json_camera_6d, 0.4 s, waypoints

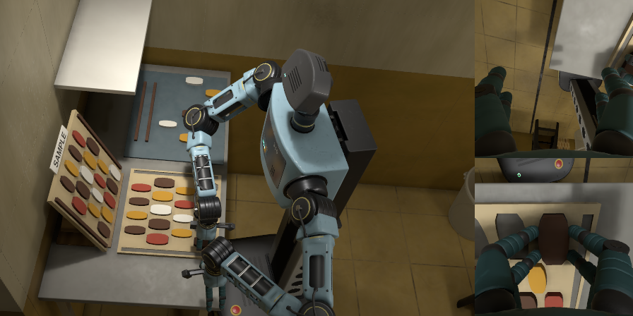R -111 282 1762, -11 58 81, -1 81 -58, 33, tips 18 -25 130, 19 24 131, -19 24 131, -19 -25 131. L -76 375 1526, -12 58 81, -20 -81 55, 112, tips 19 66 131, 19 -66 131, -19 -66 131, -19 66 131. Base. Camera 1628, 11 -58 -81
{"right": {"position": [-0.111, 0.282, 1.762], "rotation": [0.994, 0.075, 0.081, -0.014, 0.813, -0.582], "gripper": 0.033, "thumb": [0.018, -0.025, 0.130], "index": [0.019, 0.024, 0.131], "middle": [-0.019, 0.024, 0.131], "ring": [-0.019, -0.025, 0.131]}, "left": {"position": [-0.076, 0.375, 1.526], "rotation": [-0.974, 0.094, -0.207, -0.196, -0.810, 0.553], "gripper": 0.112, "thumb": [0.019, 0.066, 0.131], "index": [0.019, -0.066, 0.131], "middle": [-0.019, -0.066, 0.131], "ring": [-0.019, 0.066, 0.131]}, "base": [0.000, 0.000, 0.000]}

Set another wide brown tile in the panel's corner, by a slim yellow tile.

{"right": {"position": [-0.111, 0.284, 1.764], "rotation": [0.994, 0.075, 0.081, -0.014, 0.812, -0.583], "gripper": 0.037, "thumb": [0.018, -0.026, 0.131], "index": [0.019, 0.026, 0.131], "middle": [-0.019, 0.026, 0.131], "ring": [-0.019, -0.026, 0.131]}, "left": {"position": [-0.076, 0.375, 1.526], "rotation": [-0.974, 0.094, -0.207, -0.196, -0.809, 0.555], "gripper": 0.112, "thumb": [0.019, 0.066, 0.131], "index": [0.019, -0.066, 0.131], "middle": [-0.019, -0.066, 0.131], "ring": [-0.019, 0.066, 0.131]}, "base": [0.000, 0.000, 0.000]}
